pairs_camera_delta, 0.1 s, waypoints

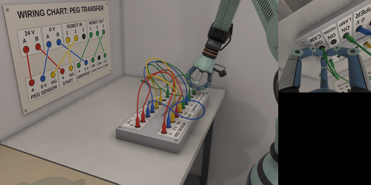R 231 -14 1079, -33 88 34, -93 -25 -26, 13, tips 0 -13 132, 14 6 131, -14 6 132. Base. Camera 436, -1 -93 -36

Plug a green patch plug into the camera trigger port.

position x=-2 y=+0 z=+0 rotation rx=-1.5 ry=+2.2 rz=-5.6 grip=+1 thumb thumb_x=+0 thumb_y=-2 thumb_z=+0 index index_x=-1 index_y=+0 index_z=+0 middle middle_x=+0 middle_y=+0 middle_z=+0 | base forward=+0 left=+0 turn_left=+0.0
